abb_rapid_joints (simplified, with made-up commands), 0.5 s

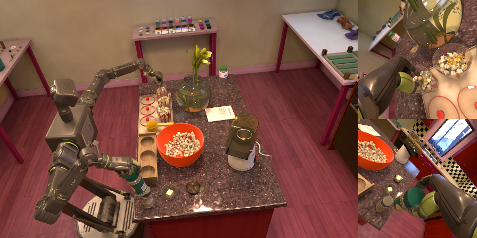R joints 126 84 -83 115 94 -82 18, 409 -361 1250, 21 0 -98, 95 25 20, 56, tips 15 10 124, 24 82 126, 6 82 125, -10 43 56, -22 41 51. L joints 58 86 -45 81 82 -66 4, 468 593 1065, -1 1 -100, -98 -19 1, 5, tips 15 -32 124, 15 -61 125, 6 -43 74, -10 -40 66, -21 -39 59. Torso joints 450. Base. Camera 699 -1150 2267, -5 75 -66, 100 0 -7
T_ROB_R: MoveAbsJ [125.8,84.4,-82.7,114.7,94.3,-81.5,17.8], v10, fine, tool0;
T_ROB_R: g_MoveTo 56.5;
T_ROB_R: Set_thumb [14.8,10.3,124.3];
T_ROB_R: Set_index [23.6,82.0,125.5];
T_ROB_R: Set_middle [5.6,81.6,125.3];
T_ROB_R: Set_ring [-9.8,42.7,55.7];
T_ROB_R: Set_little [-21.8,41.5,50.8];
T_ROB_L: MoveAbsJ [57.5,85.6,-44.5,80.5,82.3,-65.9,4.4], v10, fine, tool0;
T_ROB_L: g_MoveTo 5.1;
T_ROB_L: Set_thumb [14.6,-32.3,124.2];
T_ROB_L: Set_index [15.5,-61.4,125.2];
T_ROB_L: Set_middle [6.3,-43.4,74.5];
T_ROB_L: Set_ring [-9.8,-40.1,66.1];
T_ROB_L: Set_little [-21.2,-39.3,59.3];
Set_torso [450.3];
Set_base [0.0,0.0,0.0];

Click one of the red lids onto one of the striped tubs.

T_ROB_R: g_MoveTo 41.4;
T_ROB_R: Set_thumb [16.9,43.4,117.3];
T_ROB_R: Set_index [22.0,66.0,123.5];
T_ROB_R: Set_middle [5.7,64.1,120.9];
T_ROB_R: Set_ring [-10.7,42.5,55.8];
T_ROB_R: Set_little [-21.4,41.3,51.1];
T_ROB_L: MoveAbsJ [55.1,100.7,-48.9,87.3,102.9,-60.5,-12.8], v150, fine, tool0;
T_ROB_L: g_MoveTo 20.7;
T_ROB_L: Set_thumb [14.7,-21.5,124.1];
T_ROB_L: Set_index [14.7,-72.1,125.1];
T_ROB_L: Set_middle [6.3,-43.3,74.5];
T_ROB_L: Set_ring [-9.8,-40.2,66.3];
T_ROB_L: Set_little [-21.1,-39.0,59.1];
Set_base [0.0,0.1,0.0];
